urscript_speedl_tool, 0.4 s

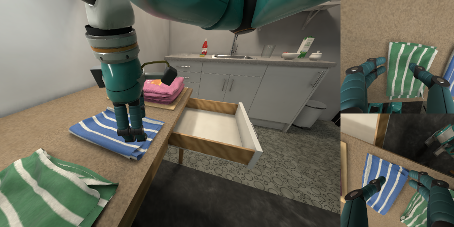R -71 158 214, 2 97 23, 6 23 -97, 50, tips 0 -34 145, 12 33 147, -12 33 147. L -384 156 67, -1 100 6, 35 -5 93, 50, tips 0 34 145, 12 -33 147, -12 -33 147. Base. Head -46 32. Camera 1066, 0 52 85, 100 0 0

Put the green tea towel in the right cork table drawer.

speedl(in_tool([-0.114, 0.143, -0.034, -0.23, 0.07, 0.41]), a=5) # right
rq_move(153) # right
set_thumb([0.000, 0.000, 0.000]) # right
set_index([0.000, 0.000, 0.000]) # right
set_middle([0.000, 0.000, 0.000]) # right
speedl(in_tool([0.000, 0.000, 0.001, 0.00, 0.00, 0.00]), a=5) # left
rq_move(154) # left
set_thumb([0.000, 0.000, 0.000]) # left
set_index([0.000, 0.000, 0.000]) # left
set_middle([0.000, 0.000, 0.000]) # left
set_base([0.000, 0.000, 0.000])
set_head([0.00, 0.00])
